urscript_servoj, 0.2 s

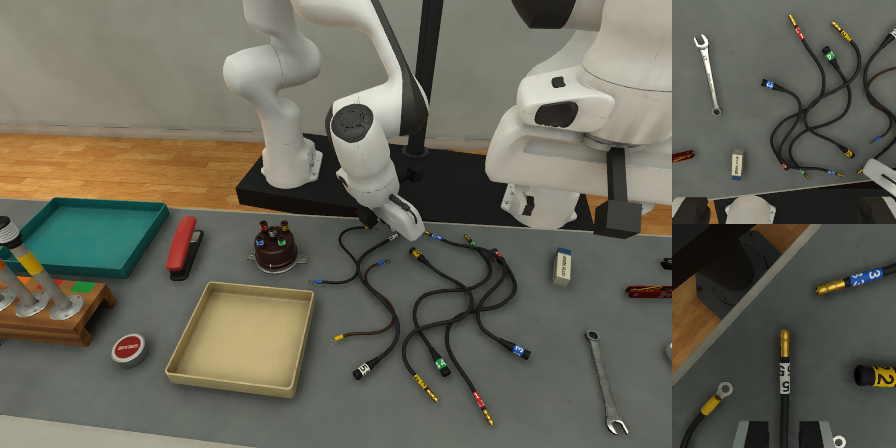R joints 45 7 1 141 33 39 -123, 354 1 884, -27 21 -94, 61 79 0, 16. L joints 6 -4 7 112 1 73 13, 584 236 1152, 0 0 -100, 0 -100 0, 80. Camera 972 89 1440, -70 -23 -67, -28 96 -3
servoj([0.7921, 0.1212, 0.0240, 2.4621, 0.5700, 0.6748, -2.1443]) # right
rq_move(204) # right
servoj([0.1101, -0.0741, 0.1179, 1.9466, 0.0091, 1.2685, 0.2260]) # left
rq_move(0) # left

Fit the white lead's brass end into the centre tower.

servoj([0.7942, 0.1363, 0.0303, 2.4614, 0.5796, 0.6605, -2.1504]) # right
